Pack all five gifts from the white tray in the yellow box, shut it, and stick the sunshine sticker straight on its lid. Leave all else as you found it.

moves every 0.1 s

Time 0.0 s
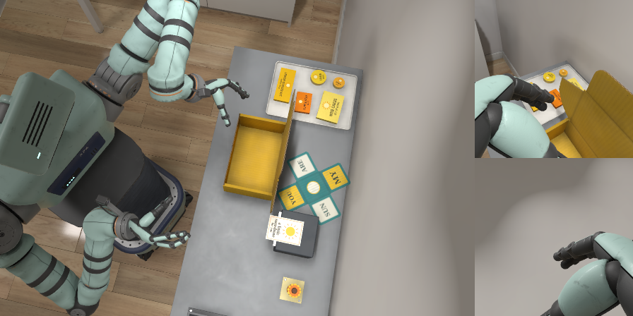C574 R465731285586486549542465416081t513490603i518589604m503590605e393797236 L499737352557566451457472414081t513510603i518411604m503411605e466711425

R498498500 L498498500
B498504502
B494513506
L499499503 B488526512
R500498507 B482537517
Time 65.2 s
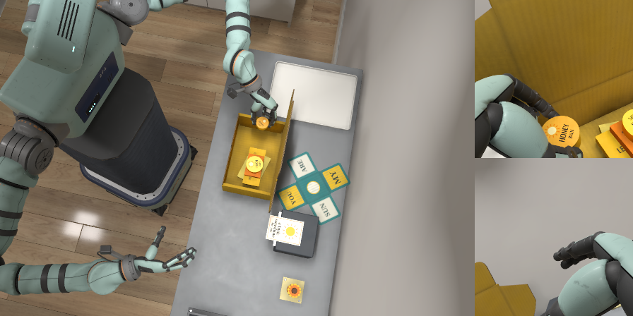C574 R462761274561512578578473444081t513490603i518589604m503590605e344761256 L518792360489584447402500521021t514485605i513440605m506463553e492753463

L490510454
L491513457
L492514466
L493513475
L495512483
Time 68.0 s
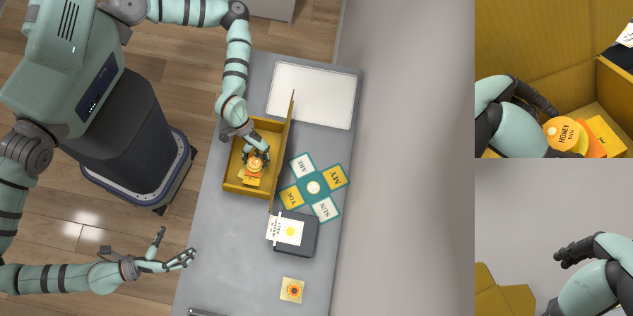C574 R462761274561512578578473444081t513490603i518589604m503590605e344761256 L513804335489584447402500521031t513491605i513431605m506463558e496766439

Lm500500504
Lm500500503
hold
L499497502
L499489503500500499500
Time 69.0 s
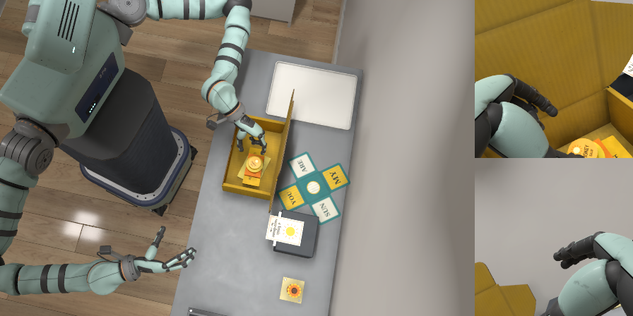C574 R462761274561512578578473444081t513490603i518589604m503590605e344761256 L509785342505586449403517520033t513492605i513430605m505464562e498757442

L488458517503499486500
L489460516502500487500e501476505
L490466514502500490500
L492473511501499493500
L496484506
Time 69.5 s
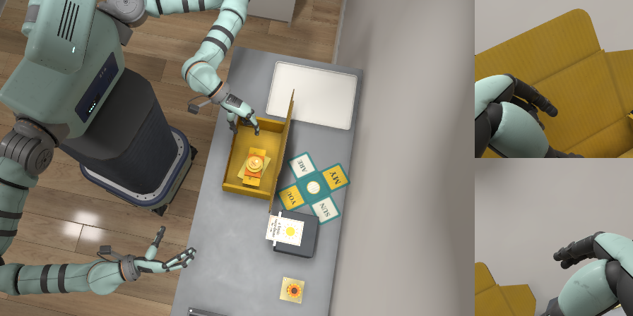C574 R462761274561512578578473444081t513490603i518589604m503590605e344761256 L505768349522585452408534519033t513492605i513430605m505464562e498746445

hold
hold
hold
B499500501
B494498510
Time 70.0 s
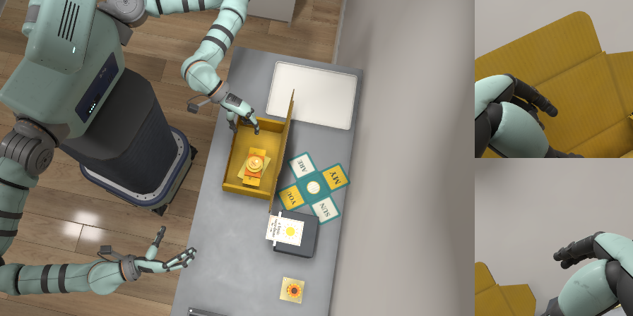C574 R462762274561512579578473444081t513490603i518589604m503590605e344761256 L505768349522585452408534519033t513492605i513430605m505464562e498745445

B484493527
B473489544
B467486555
B465485559
B467486555
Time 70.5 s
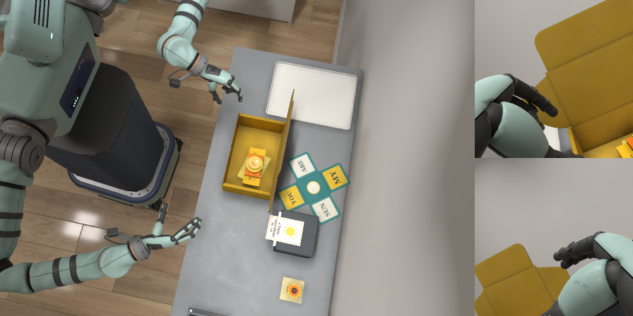C574 R463761293545512588587473459081t513490603i518589604m503590605e351761253 L492767374530585457406534502033t513492605i513430605m505464562e472745465

B474489544
B484493527
hold
hold
hold
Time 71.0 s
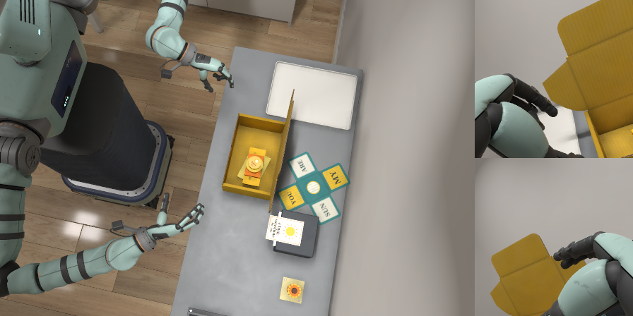C574 R465762298539512591590473465081t513490603i518589604m503590605e356761252 L488768381533585459406534496033t513492605i513430605m505464562e456745473

hold
hold
hold
hold
hold
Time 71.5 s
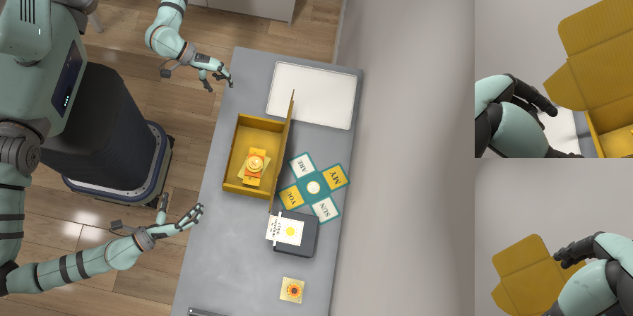C574 R464761298539512591590473465081t513490603i518589604m503590605e355761252 L487767381533585459406534496033t513492605i513430605m505464562e457745473

hold
hold
Li500499500m500500501
Lt499503500i501495500m499500507
Lt499510501i502490501m499495523
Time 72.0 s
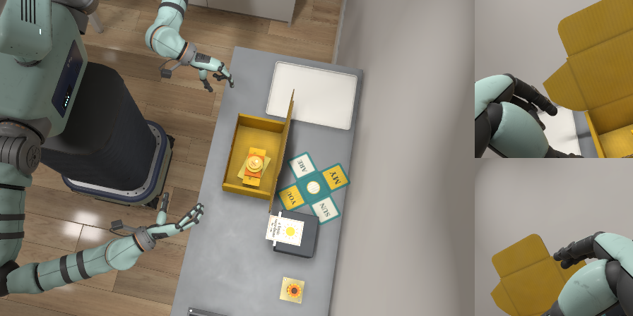C574 R465761298539512591590473465081t513490603i518589604m503590605e355761252 L487768381533585459406534496036t513493605i513427605m505464566e457745473

Lt500515499i504484499m498468539
Lt500515498i503489499m500449534
Li502494499m501458519
Li501496499m499475503
Lm499488500
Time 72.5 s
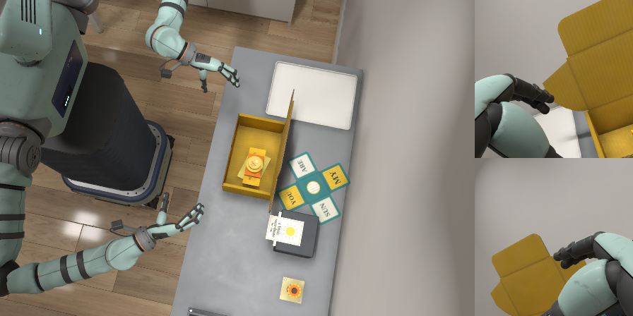C574 R465761298539512591590473465081t513490603i518589604m503590605e355761252 L488768381533585459406534496081t512510603i518411604m505416605e457745473

hold
Lm499496500
hold
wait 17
R500497500500501499500
R506493494499504498500
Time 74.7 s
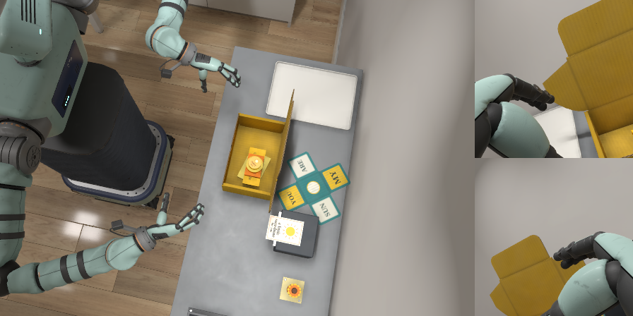C574 R465761298540512591589472464081t513490603i518589604m503590605e355761252 L488768381533585459406534496081t512510603i518412605m503410605e457745473

R515486482498510495500
R525479468498517493500e511509501
R533475456497523493500e518512502
R537474447496527496500e523516504
R536477443497529500500e528519506
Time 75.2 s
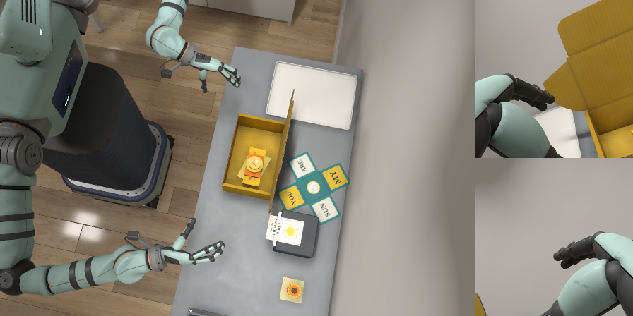C574 R483750274572512568567462436081t513490603i518589604m503590605e363766253 L488768381533585459406534496081t512510603i518412605m503410605e457745473

R534486447497525507500e534520508
R531494456498518513500e539519511
R528502475498507518500e544517514
R527511497500496521500e548515518
R526522519503485523500e552513522
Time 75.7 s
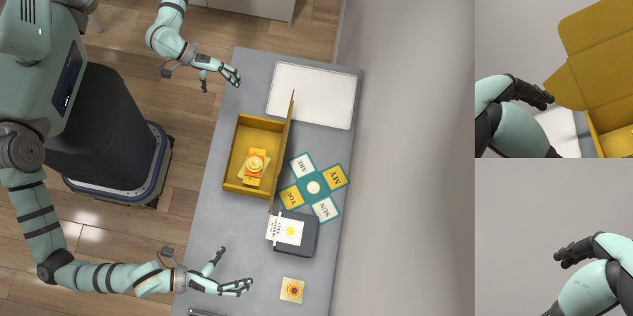C574 R500753260573536558567480428081t513490603i518589604m503590605e383774259 L488768381533585459406534496081t512510603i518412605m503410605e456745473

R524526538504477521500e551509525
R518521551503472515500e547505526
R510512554502471509500e540501525
R504505549501473505500e533498522
R500500539500478502500e525496518
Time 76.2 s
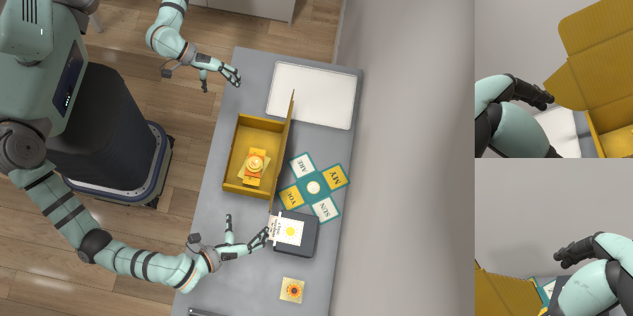C574 R506762286527545585595499470081t513490603i518589604m503590605e405776272 L488768382533585459406534496081t512510603i518412605m503410605e457745473

R498498524500486500500e516497512
R498498510500494500500
R499499503
hold
R499498500
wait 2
R498498501
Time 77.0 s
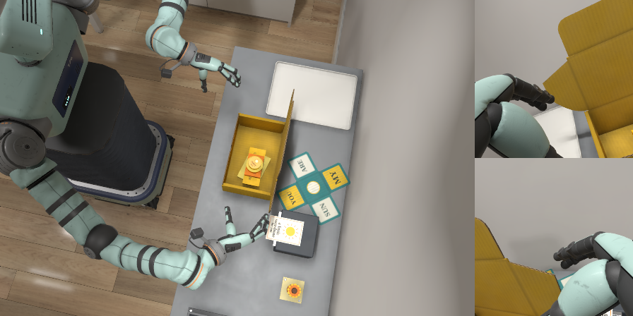C574 R505762291520545587598499479081t513490603i518589604m503590605e409776274 L488768382533585459406534496081t512510603i518412605m503410605e457745473

R497497501
R498496501
hold
hold
hold
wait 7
